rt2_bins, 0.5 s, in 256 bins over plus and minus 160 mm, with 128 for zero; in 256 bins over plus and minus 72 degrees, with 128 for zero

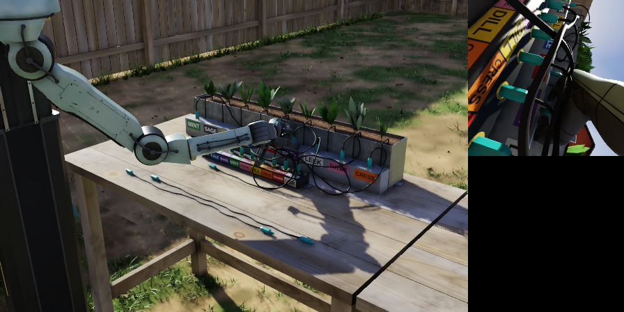R 360 775 88, 34 83 -44, -91 41 7, 22, tips 22 28 129, 22 85 130, 8 52 88, -13 48 78. Base. Camera 1410 -623 760, -64 66 -38, 73 69 -3

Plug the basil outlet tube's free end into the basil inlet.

0 116 99 145 128 129 127 183 128 127 127 128 130 129 128 128 129 128 128 129 128 128 128
